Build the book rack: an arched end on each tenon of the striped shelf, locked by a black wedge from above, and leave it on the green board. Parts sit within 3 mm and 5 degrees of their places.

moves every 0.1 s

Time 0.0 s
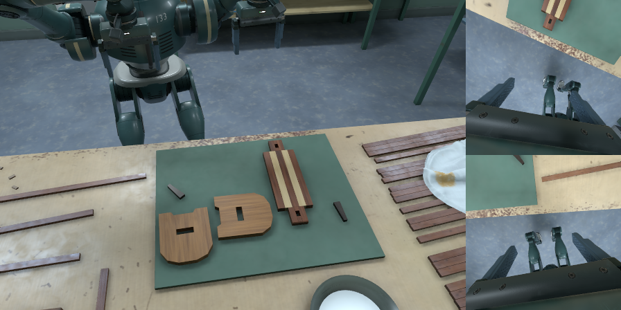C546 R431627445500600500404500472110e360585462 L512625470501600500404501472110e531587541

hold
B502502499
B508506497
B517512494
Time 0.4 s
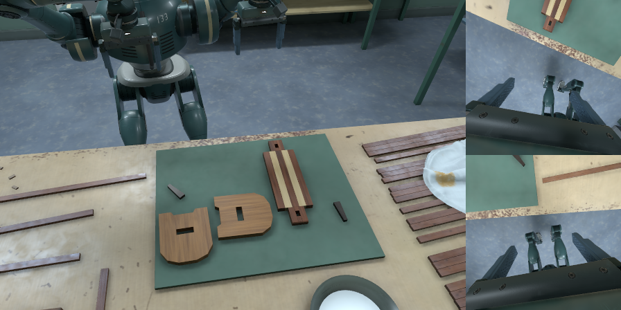C546 R432627444500600500404500473110e361585462 L513625469501600500404501472110e532587540

B525519490
B531524487
B537528485
B542531484
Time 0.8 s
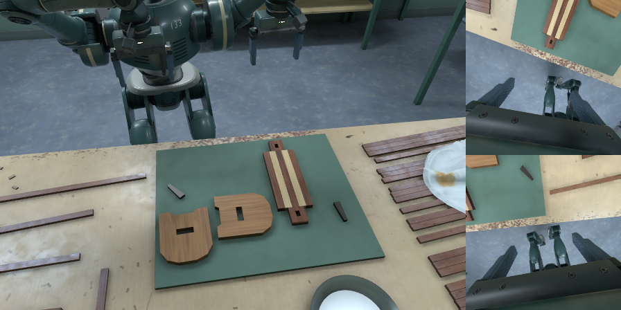C546 R443627431500600500403500477110e371585454 L525625453501600500403501476110e545587526

B545533483
B545533482
B544533482
B543532483
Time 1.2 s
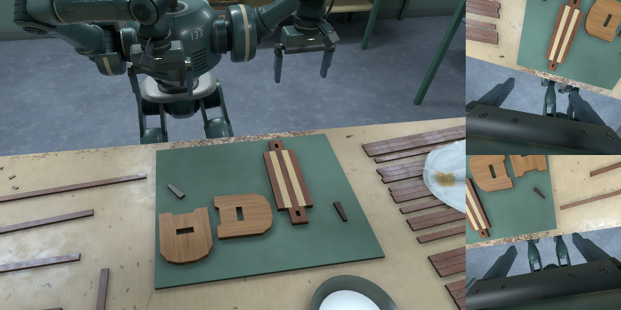C546 R456627415500600500402500482110e386585441 L540625432501600500402501482110e563587503

B540530485
B535527486
B529522488
B522516491
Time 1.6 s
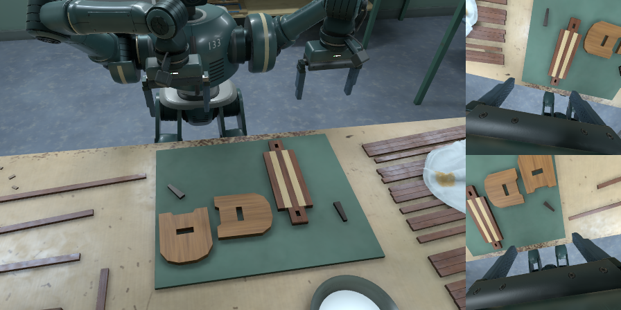C546 R466627402500600501401500486110e397585431 L550625416500600500401500486110e577587485

B514510495
hold
hold
hold
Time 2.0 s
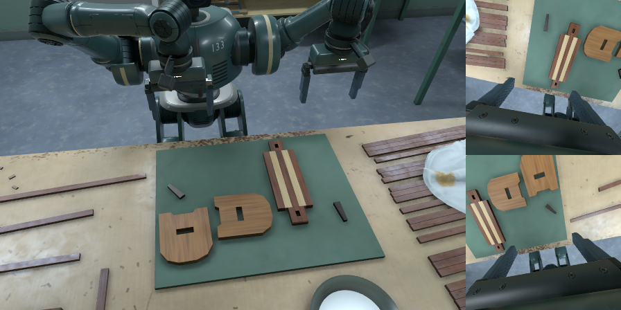C546 R467627400500600501401500487110e399585428 L551625414501600500401501486110e580587481

hold
hold
hold
hold
R500504494500505500466 L507503503500498499490
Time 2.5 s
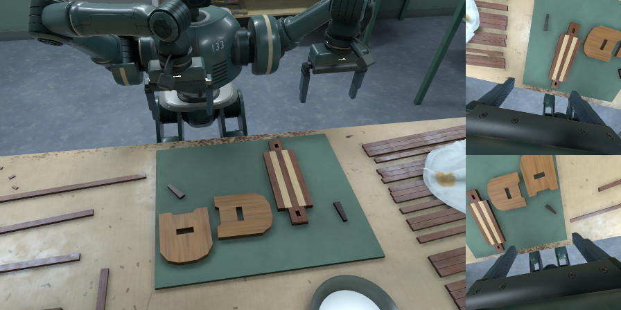C546 R467627400500600500401500487110e399585428 L551625414501600500401501486110e580587481

R501510487500510500500 L516506508501495497500
R502519477500519500500 L528512515502492495500
R501526467500527500500 L540516522502489493500
R502532459500533500500 L549520526503486491500
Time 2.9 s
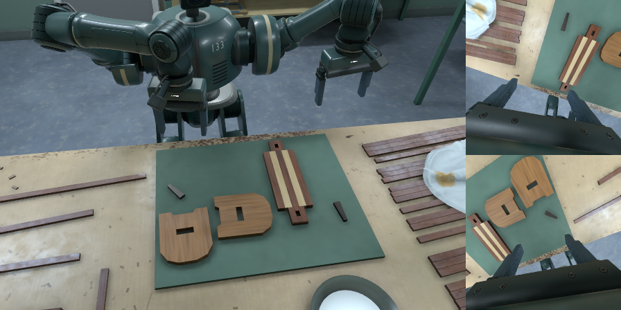C546 R467635390500600501401500514079e402588425 L563630420508600502404508475100e585591487

R503535455500537500500e518514487 L552521528504484490500e510508528
R502537453499538500500e521516487 L553522529504484490500e504501530
R501537453499539500500e523521486 L553521529503484490500e502501529
R502537453499539499500e526526485 L552523529502484491500e501502527
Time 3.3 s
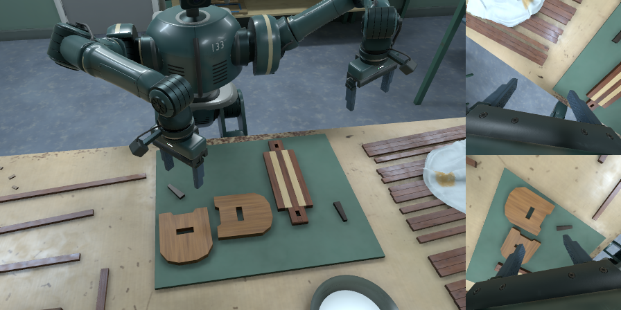C546 R468651370500600501425499566076e411596419 L586639432520597510415523453100e588594500

R503537453499538499500 L550527529501485492500e506510525
R503536456499535500500 L541533527499488495500
R503535461499531500500 L528539521496491498500
R502532472499523500500 L510538508493496501500
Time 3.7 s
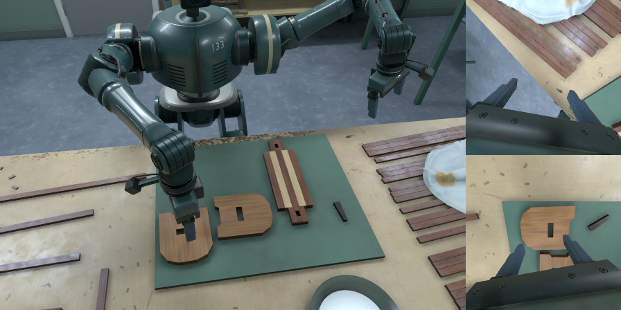C546 R469665353500600501464499593076e426612413 L603651442525596513426528439100e593603511

R501526482499515500500 L492532494490502503500
R500517491500507500500 L475519477489507504500
R500511497 L464509466488511504500
R500505499 L466504469491510503500
